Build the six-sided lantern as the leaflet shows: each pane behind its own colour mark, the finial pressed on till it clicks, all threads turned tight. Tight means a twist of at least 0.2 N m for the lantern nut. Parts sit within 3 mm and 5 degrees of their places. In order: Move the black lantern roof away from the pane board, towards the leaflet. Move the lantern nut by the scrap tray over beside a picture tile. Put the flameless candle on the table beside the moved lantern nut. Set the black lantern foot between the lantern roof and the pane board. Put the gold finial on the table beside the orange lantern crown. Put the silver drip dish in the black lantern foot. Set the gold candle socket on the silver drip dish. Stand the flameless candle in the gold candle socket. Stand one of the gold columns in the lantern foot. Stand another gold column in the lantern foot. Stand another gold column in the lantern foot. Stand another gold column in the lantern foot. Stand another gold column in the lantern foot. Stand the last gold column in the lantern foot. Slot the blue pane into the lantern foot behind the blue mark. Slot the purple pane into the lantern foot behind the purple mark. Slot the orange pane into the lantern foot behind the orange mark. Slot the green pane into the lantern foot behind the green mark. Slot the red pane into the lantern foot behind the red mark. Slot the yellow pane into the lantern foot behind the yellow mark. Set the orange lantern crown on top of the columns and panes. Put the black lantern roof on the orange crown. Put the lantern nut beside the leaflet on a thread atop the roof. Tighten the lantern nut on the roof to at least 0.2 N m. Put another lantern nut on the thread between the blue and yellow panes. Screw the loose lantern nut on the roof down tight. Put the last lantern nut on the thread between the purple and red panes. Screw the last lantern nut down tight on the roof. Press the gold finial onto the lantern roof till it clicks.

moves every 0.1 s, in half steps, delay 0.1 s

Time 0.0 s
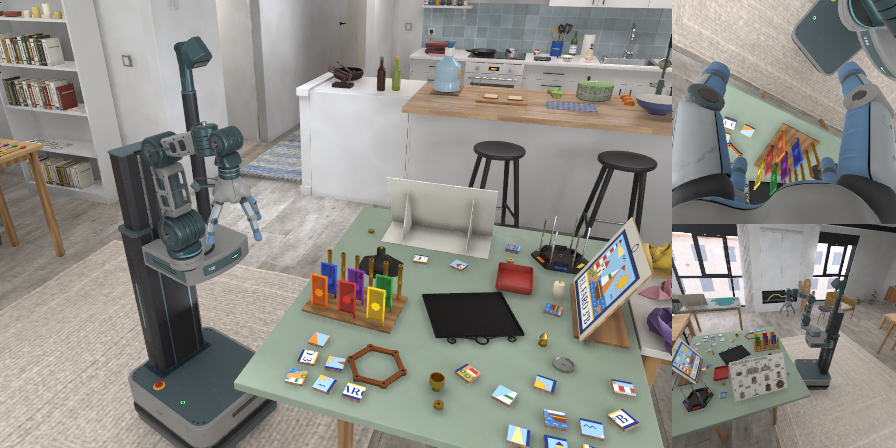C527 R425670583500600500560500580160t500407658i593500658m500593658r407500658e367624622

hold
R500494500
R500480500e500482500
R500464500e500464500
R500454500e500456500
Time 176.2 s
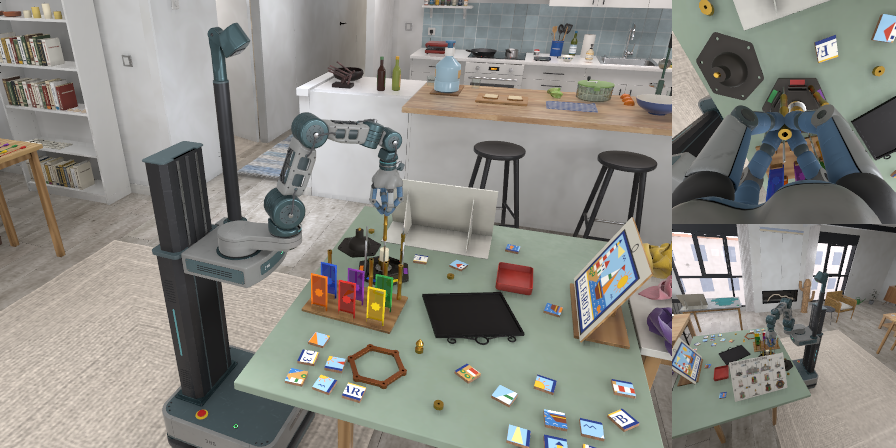C527 R544701664501600499516499401008t500488657i514500657m500515657r486500657e480614637

R498576501
R498552501
R500526500t500512494m499478487
R499508498
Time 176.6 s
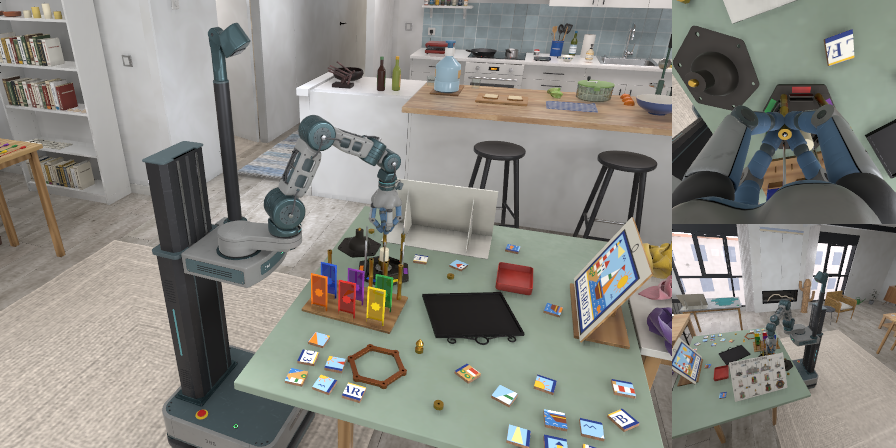C527 R543715664501600500516499401008t500488657i514500657m500515657r486500657e484617639

hold
R500500500
Rt500509495i484500491m499484491r516500491
Rt500503498i495500497m500494497r506500497
Rt500499500i501500500m500501500r499500500
Rt500497500i503500500m500503500r497500500
Rt500495500i505500500m500505500r495500500
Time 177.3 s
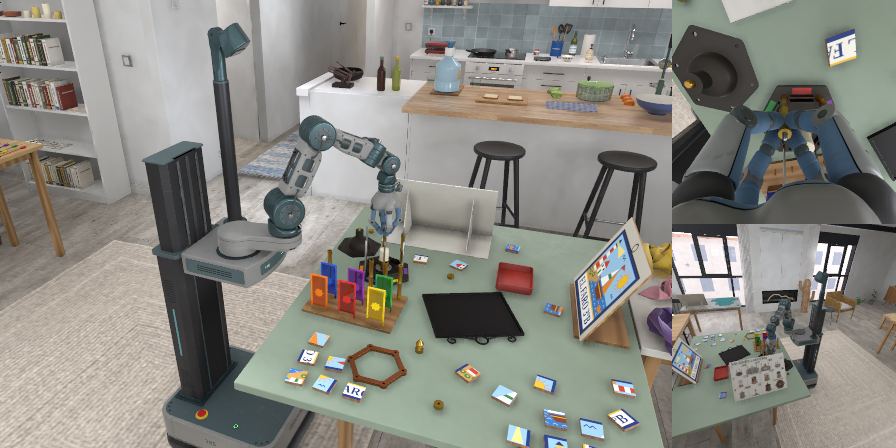C527 R543715664501600500516500401012t500486657i516500657m500517657r485500657e484616639

Rt500490500i508500500m500509500r491500500
Rt500492500m500506500r493500500
Ri504500500m500502500r496500500
R500496500
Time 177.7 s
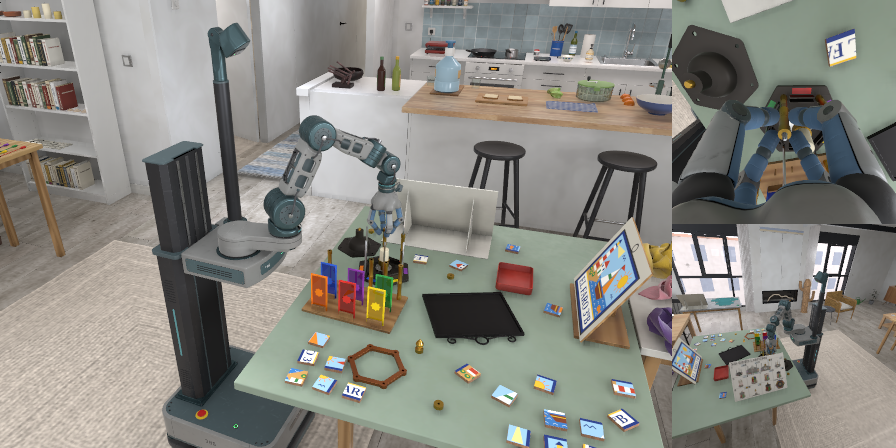C527 R543716664501600500516500401028t500477657i523500657m500524657r477500657e484616639

R500476500501500502500
R500448500t500500501r500500501
R497422497
R491410492
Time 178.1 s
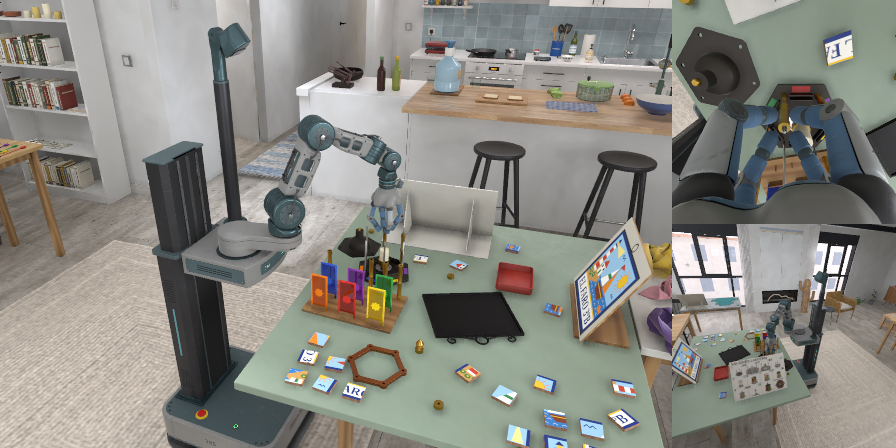C527 R543708664500600500516500401028t500476657i523500657m500523657r476500657e481615637

R476424482
R460450470
R441484455
R426510443e436486446
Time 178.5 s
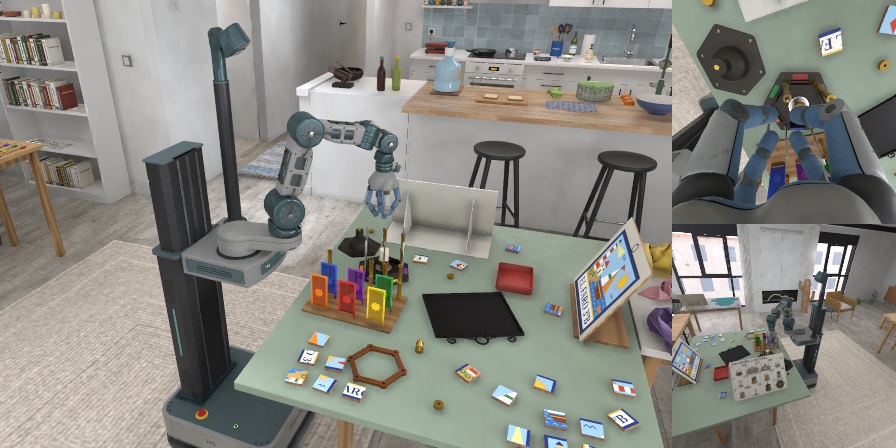C527 R537694660501600500516500401028t500476658i523500657m500523657r476500658e470611631

R418524437
R418528435
R416526437
R416522437
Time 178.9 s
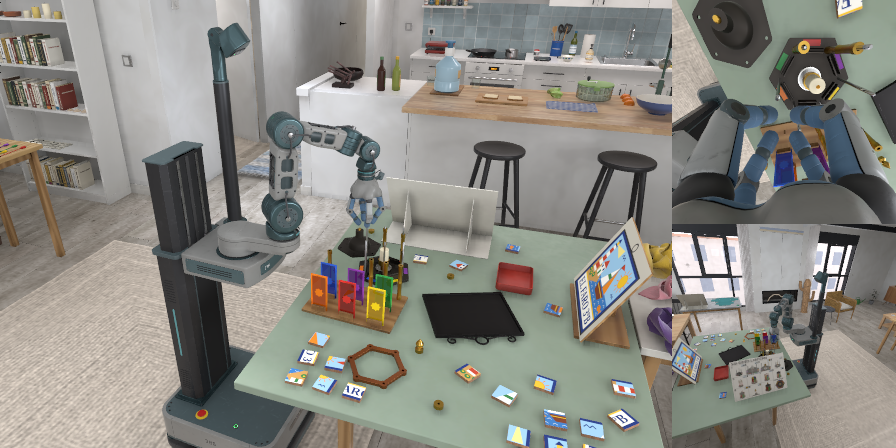C527 R520699646501600500516500401028t500476658i523500657m500523657r476500658e454609620

R415518434
R416516435
R421512440e424512448
R430512448e439510443
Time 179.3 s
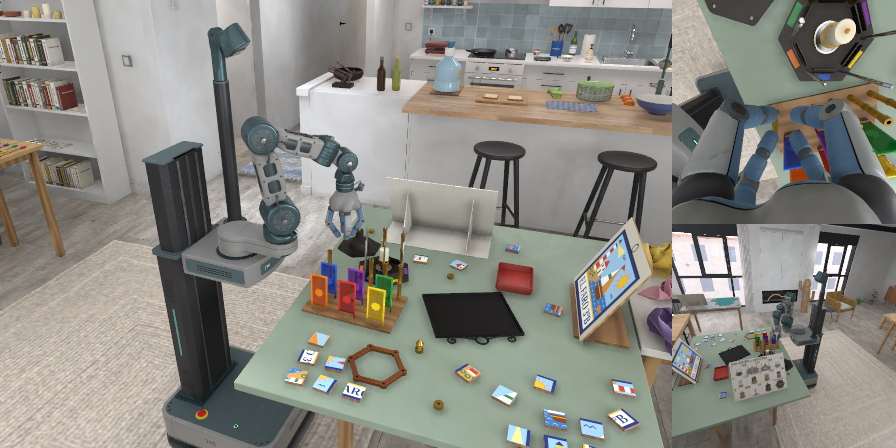C527 R502703633501600500516500401028t500476658i523500657m500523657r476500658e436611609

R454520464e470504455
R475528480e497498476
R492520494
hold
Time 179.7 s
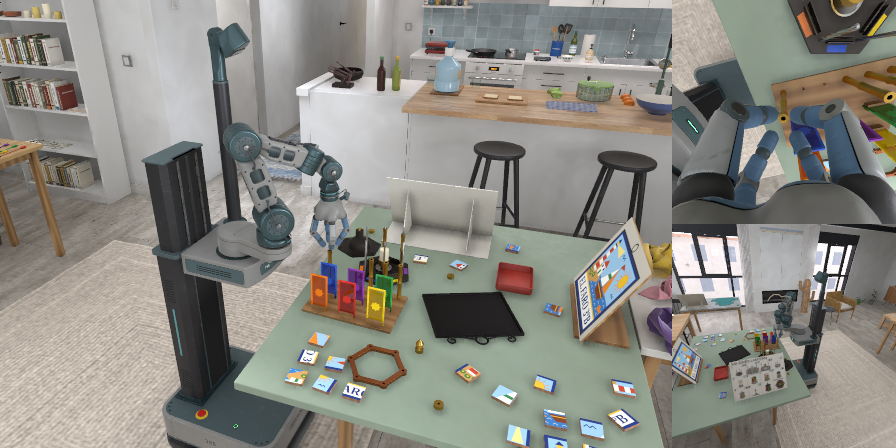C527 R493708626500600500516500401028t500476658i523500657m500523657r476500658e432611602

hold
hold
R500518500
R500534500e527490498
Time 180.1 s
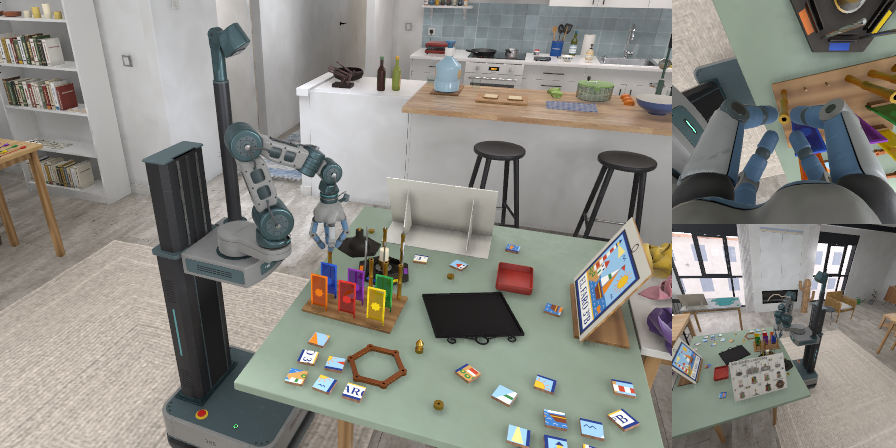C527 R493709626500600500516500401028t500476658i523500657m500523657r476500658e433611603

R500538500e534488494
R500532500e529492498
R500520500
hold
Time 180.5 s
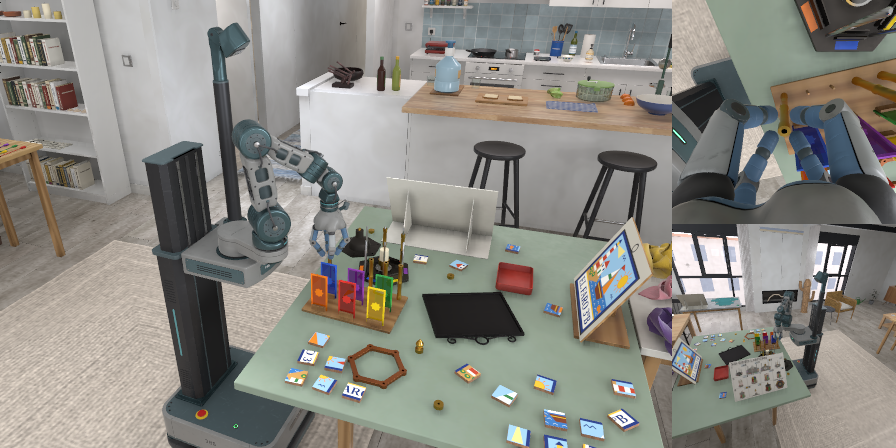C527 R493716626500600500516500401028t500476658i523500657m500523657r476500658e439609602

hold
hold
Rt500506500i496500501m500496501r506500500
hold
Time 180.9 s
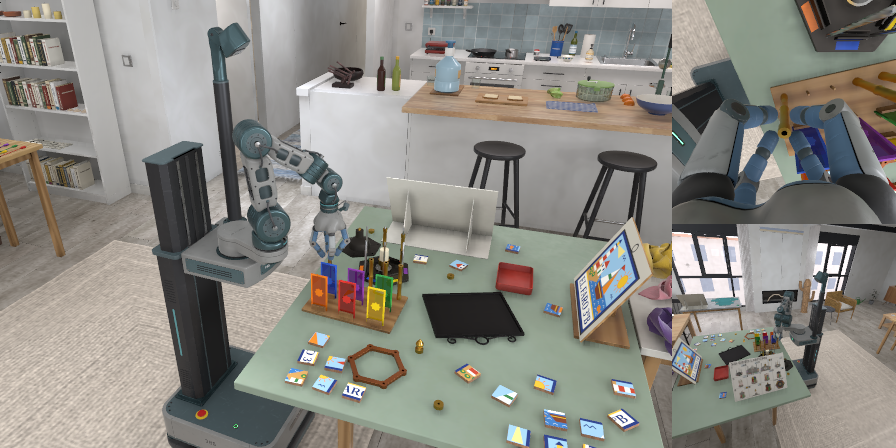C527 R493716626500600500516500401026t500477658i523500657m500522657r477500658e439609602

Rt500506499i496500500m500496500r506500499
Rt500506500i494500500m500494500r506500500
Rt500505500i494500500m500494500r506500500
Rt500505500i495500500m500495500r505500500
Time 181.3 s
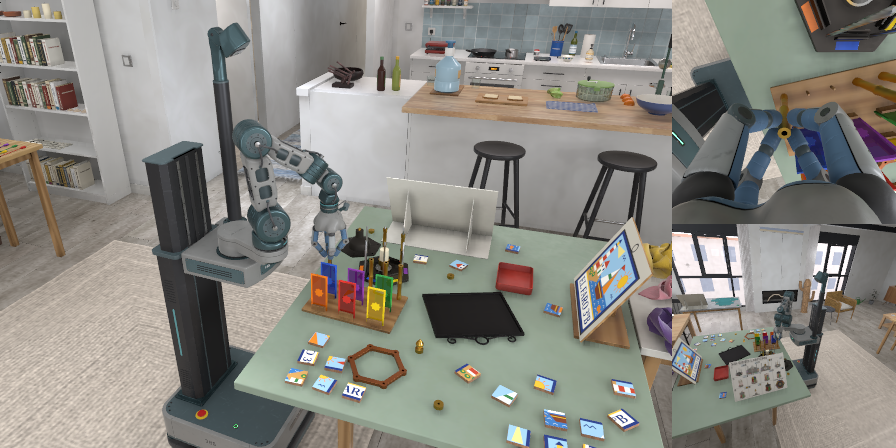C527 R493716626500600500516500401013t500485658i517500658m500517658r485500658e439609602

Rt500502499i499500499m500498499r502500499
Rt500507497i491500495m500490495r510500495
Rt500512493i482500490m500482489r518500489
Rt500515491i477500487m500476486r523500486
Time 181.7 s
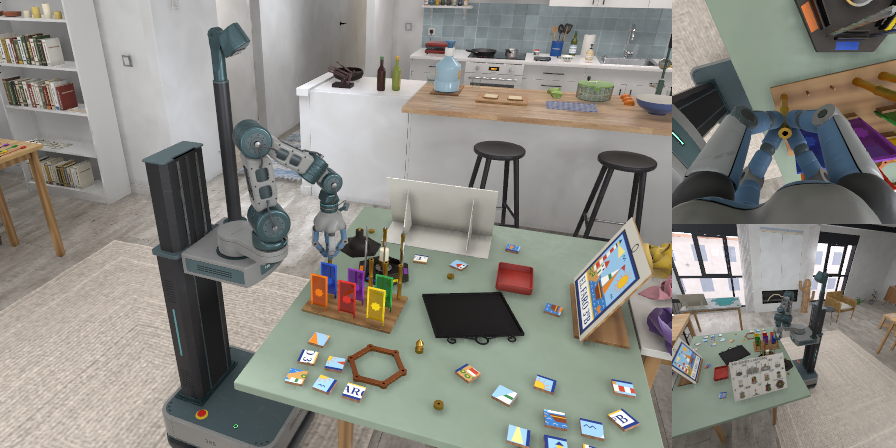C527 R493716626500600500516500401009t500487658i515500657m500515658r486500657e439609602

Rm500477486
R500498500
R500494500
R500474500e489500484
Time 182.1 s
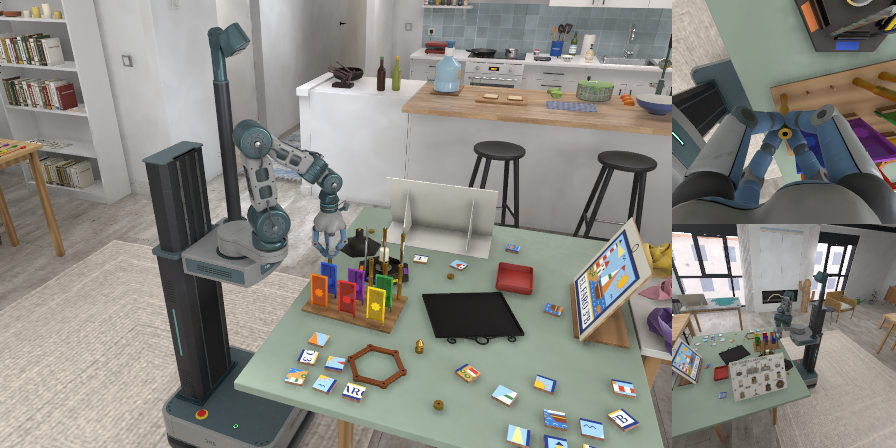C527 R493716626500600500516500401008t500487657i514500657m500515657r487500657e439609602

R504450501e480500477
R513426502e480500483
R528414504e489500493
R548416508e512500511
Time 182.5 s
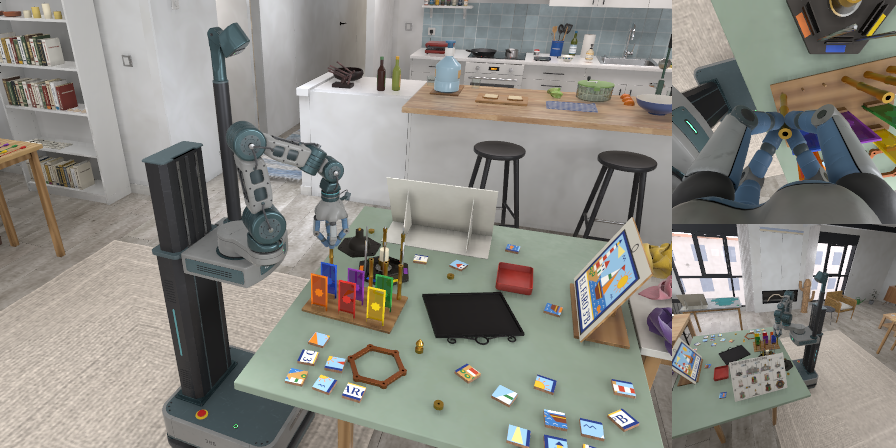C527 R496701627501600500516500401008t500487657i514500657m500515657r487500657e435609598

R565424508
R581434511
R587442511
R589448513
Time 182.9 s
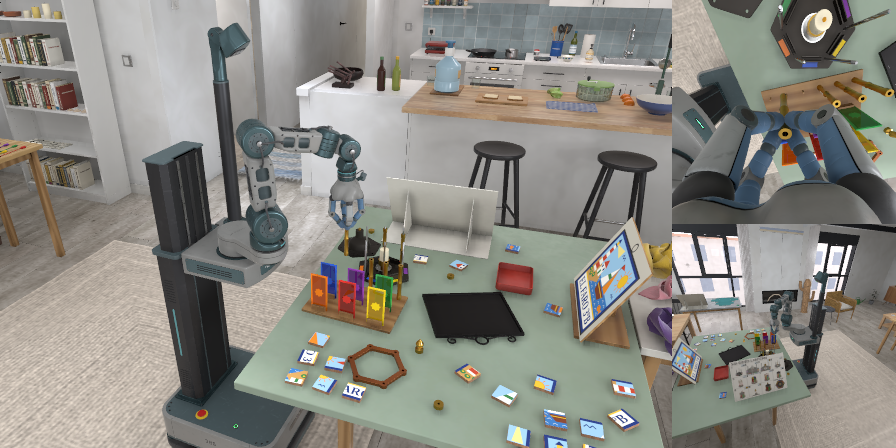C527 R512687628500600500516500401008t500487657i514500657m500515657r487500657e445609604

R589448513
R591448512
R591452512
R596466513
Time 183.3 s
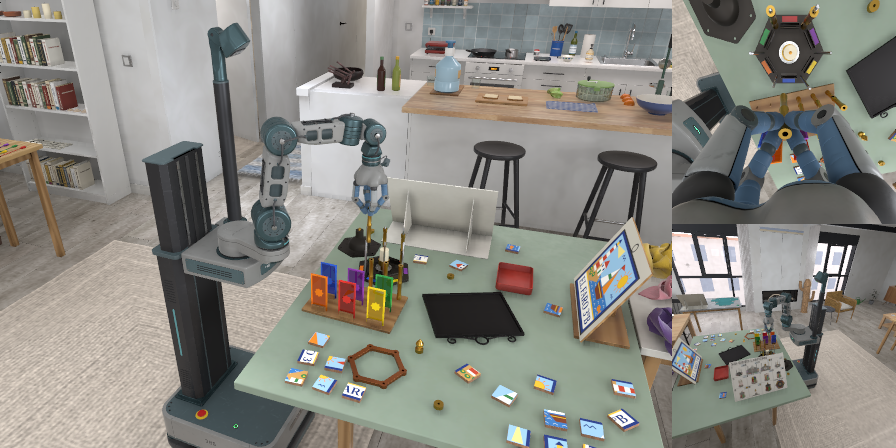C527 R531676631500600500516500401008t500487657i514500657m500515657r487500657e462610612

R600482514
R598502514
R589516513
R564522510
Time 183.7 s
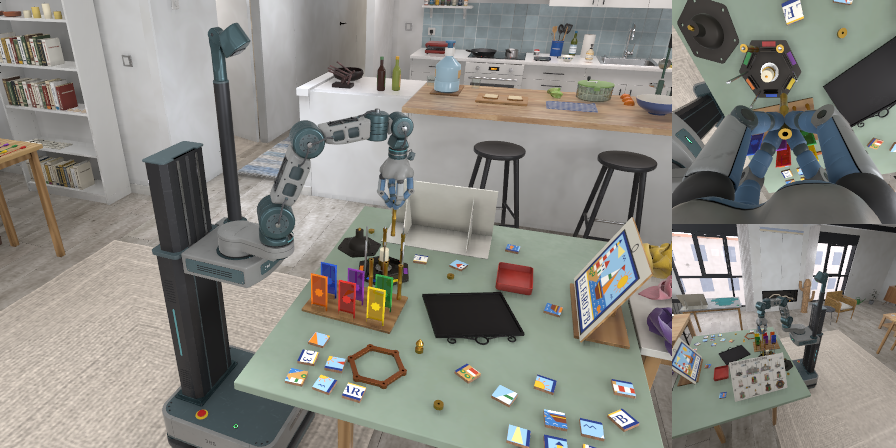C527 R551675634499600500516500401008t500487657i514500657m500515657r487500657e481616619

R540520507
R518512503
hold
hold
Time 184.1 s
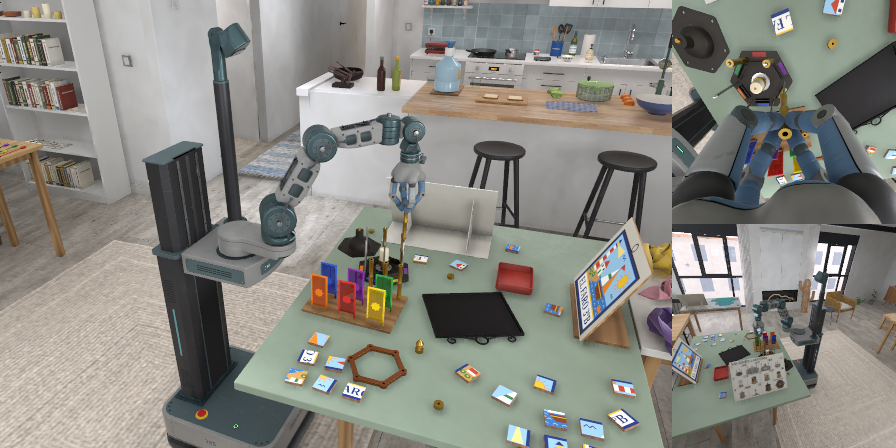C527 R557678634500600500516500401008t500487657i514500657m500515657r487500657e486619621

hold
R500502500
R498506501499500498500
R498508499
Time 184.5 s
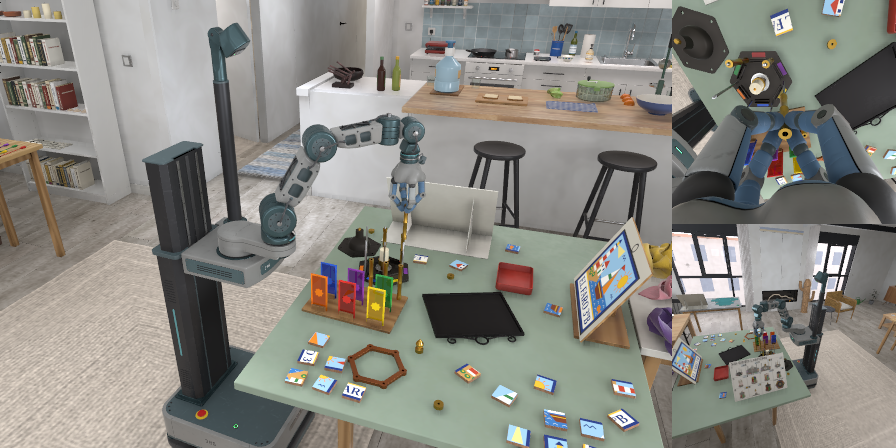C527 R557678634500600500516500401008t500487657i514500657m500515657r487500657e486618621

R498508501
R500510500
R501512502498500501500
R501510502
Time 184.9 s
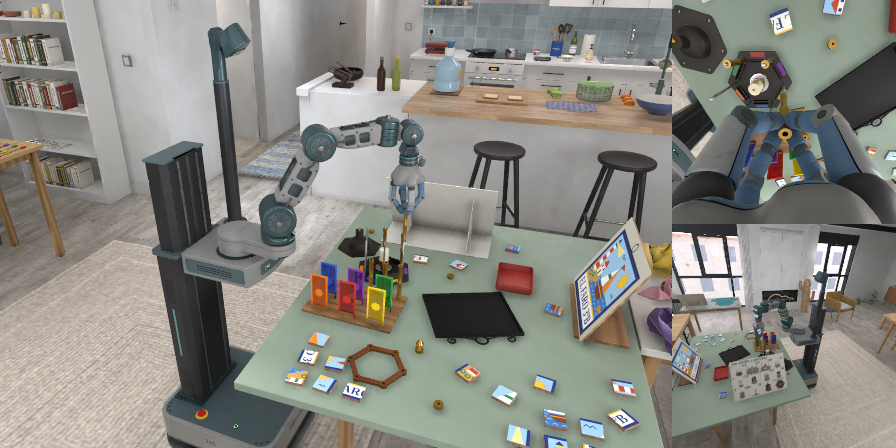C527 R557681634501600499516499401008t500487657i514500657m500515657r487500657e485618621

R499510502
hold
R499502498
hold
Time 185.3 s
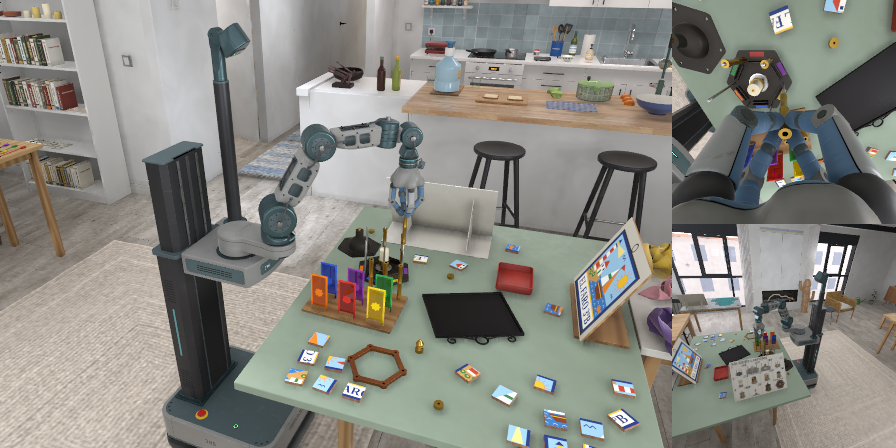C527 R557682635501600499516499401008t500487657i514500657m500515657r487500657e485618621

hold
R500524500
R500552500
R500578500e505512488
R500594500e509516489
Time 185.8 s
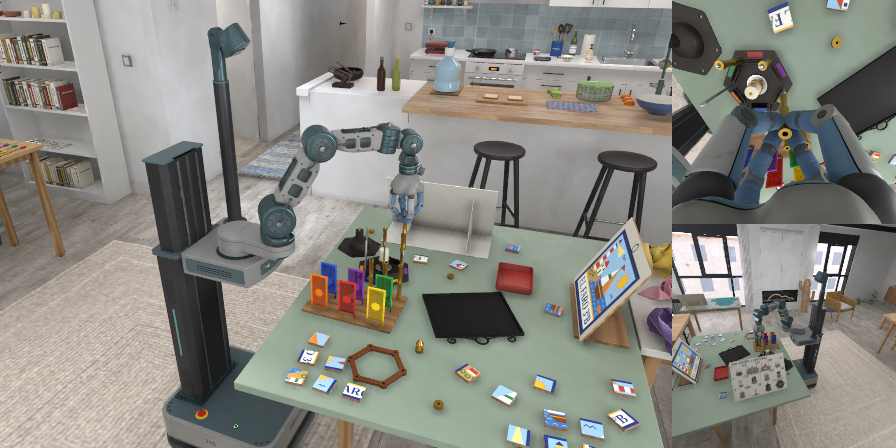C527 R557692635500600499516499401008t500487657i514500657m500515657r487500657e486620620

R498600501
R498598501
R500578500
R500552500
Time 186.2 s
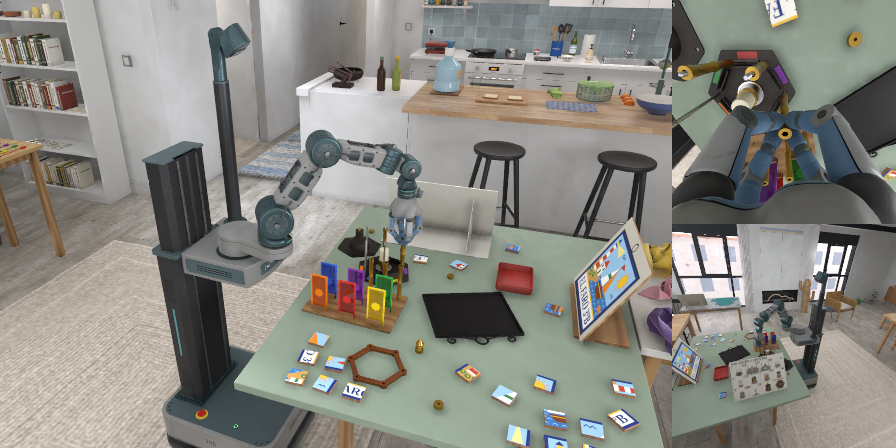C527 R557712635500600499516499401008t500487657i514500657m500515657r487500657e490624620

R500526500t500513493i479501487r522501486
hold
hold
Rt500510495i484501491m500482490r517501490
Rt500503498i494500497m500494497r506500497
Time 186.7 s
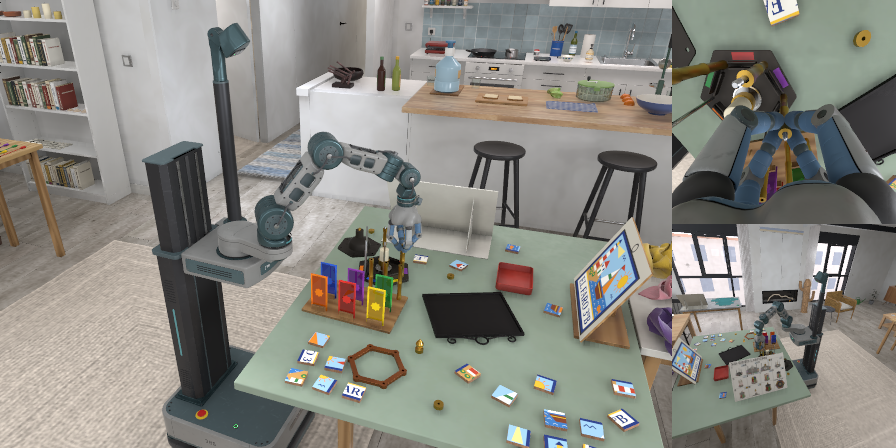C527 R557715635501600499516499401011t500486657i516500657m500516658r486500657e491624620

Rt500499500i501500500m500501500r499500500
Rt500497500i503500500m500503500r497500500
Rt500495500i505500500m500505500r495500500
Rt500491500i509500500m500509500r491500500
Ri506500500m500506500
Rm500503500r495500500
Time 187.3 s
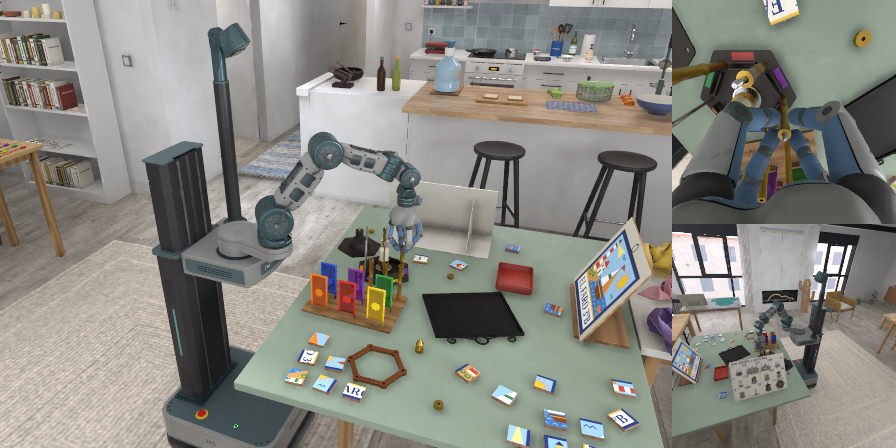C527 R557716635501600499516499401027t500478657i523500657m500523658r478500657e491624620

R500496500
R500476500
R499450498502500501500
R497424497
